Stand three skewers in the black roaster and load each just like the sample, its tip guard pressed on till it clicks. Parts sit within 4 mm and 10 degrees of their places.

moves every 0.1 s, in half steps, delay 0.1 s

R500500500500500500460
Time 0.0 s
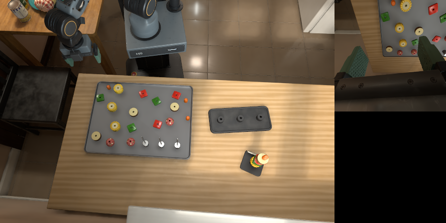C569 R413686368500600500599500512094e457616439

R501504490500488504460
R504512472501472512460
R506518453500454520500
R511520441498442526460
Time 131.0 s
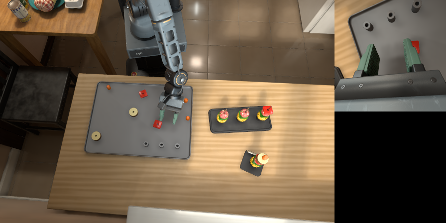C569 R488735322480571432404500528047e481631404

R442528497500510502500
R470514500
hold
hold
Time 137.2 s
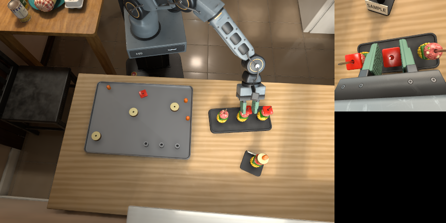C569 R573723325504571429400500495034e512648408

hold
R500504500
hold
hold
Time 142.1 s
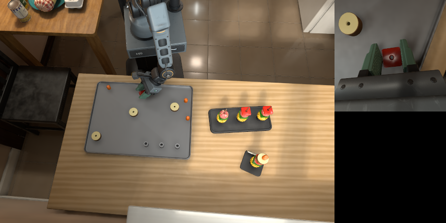C569 R457751362435571473462500593034e481635400

hold
R500500500500500500493
R500500500500500500504
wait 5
R502472500
R506444500500498500500
R521432492500490500500
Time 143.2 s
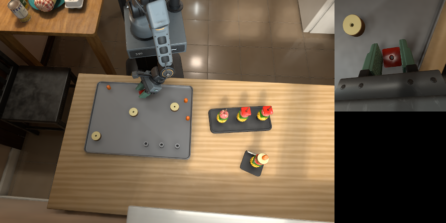C569 R458747362435571473462500592034e480633402

R543432481502478500500
R572434468502464500500
R595438461500456500500
R607442456500452500500
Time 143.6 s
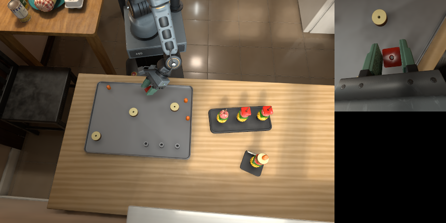C569 R470732357442571460443500582034e479624415

R609444453500452500500
R609444455500454500500
R611446455500454500500
R613452453500456498500
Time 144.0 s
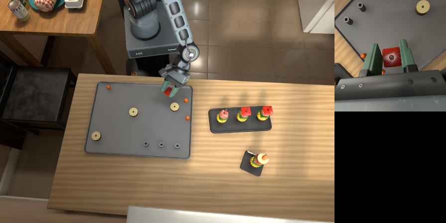C569 R494719347459571442418499557034e480622422

R615456453500458498500
R617460453498458500500
R619468453498460500500
R621478453500460498500
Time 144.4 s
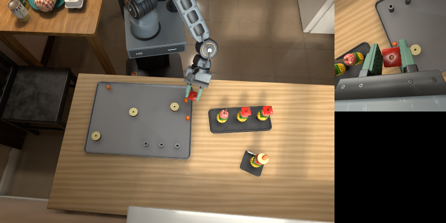C569 R520710337479570432404499528034e484623423

R619488453500462498500
R609498457500466498500
R593508463500472498500
R562522475500480500500
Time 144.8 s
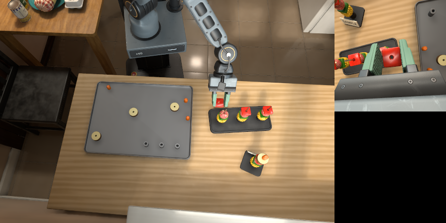C569 R545708327498571429400500502034e493628417

R531530488500490500500
R511522493
hold
hold
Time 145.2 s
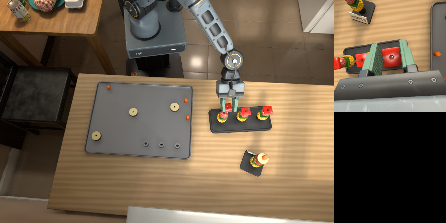C569 R551712325503571429400500495034e498633412

hold
hold
R500506500
R500514500
R500522500
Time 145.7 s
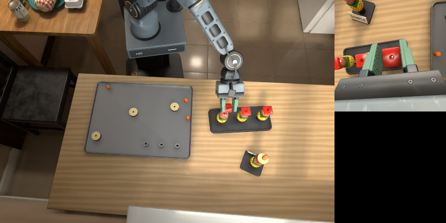C569 R551713325503571429400500496034e498634412

R500528500
R500536500
R500544500
R500540500
